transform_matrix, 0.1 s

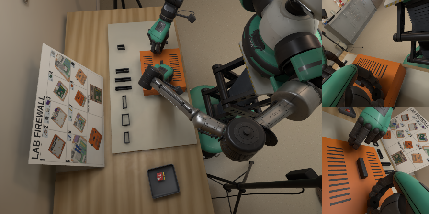R 446 -144 93, 0 0 -100, 70 72 0, 17, tips 14 30 124, 24 62 125, 7 63 125, -10 43 56, -22 42 51. L 448 42 93, 1 -1 -100, 58 82 0, 16, tips 15 -33 124, 24 -64 125, 6 -64 125, -10 -43 56, -22 -42 51. Base. Camera 545 454 850, -8 -38 -92, -99 13 4
right matrix: -0.718 0.696 0.003 0.446 0.696 0.718 0.002 -0.144 -0.001 0.003 -1.000 0.093; gripper: 0.017; thumb: 0.014 0.030 0.124; index: 0.024 0.062 0.125; middle: 0.007 0.063 0.125; ring: -0.010 0.043 0.056; little: -0.022 0.042 0.051
left matrix: -0.815 0.579 0.007 0.448 0.579 0.815 -0.008 0.042 -0.010 -0.002 -1.000 0.093; gripper: 0.016; thumb: 0.015 -0.033 0.124; index: 0.024 -0.064 0.125; middle: 0.006 -0.064 0.125; ring: -0.010 -0.043 0.056; little: -0.022 -0.042 0.051
base: 0.000 0.000 0.000

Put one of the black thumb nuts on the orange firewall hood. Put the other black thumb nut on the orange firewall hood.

right matrix: -0.445 0.896 0.003 0.446 0.896 0.445 -0.002 -0.143 -0.003 0.002 -1.000 0.092; gripper: 0.002; thumb: 0.018 0.049 0.118; index: 0.022 0.051 0.122; middle: 0.006 0.055 0.121; ring: -0.010 0.043 0.055
left matrix: -0.569 0.822 0.004 0.450 0.822 0.569 0.007 0.042 0.004 0.007 -1.000 0.089; gripper: 0.002; thumb: 0.014 -0.048 0.119; index: 0.022 -0.055 0.123; middle: 0.006 -0.055 0.122; ring: -0.011 -0.043 0.056; little: -0.021 -0.042 0.051
